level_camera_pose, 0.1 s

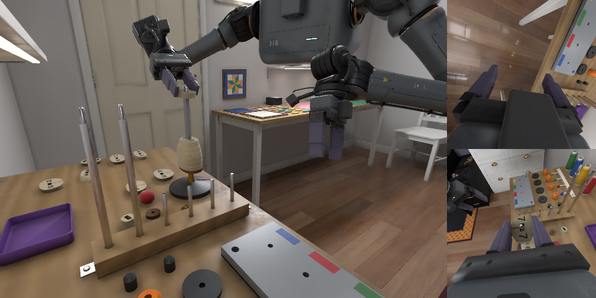R -92 31 569, 47 54 -70, -83 0 -56, 41. L 233 175 498, -8 93 -35, -71 -30 -63, 94. Base. Camera 297, 0 31 95, 100 2 0
R477508392547554430417500444041 L558544374492593465429470437094 B500500500

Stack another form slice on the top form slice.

R477515392547554430417500445036
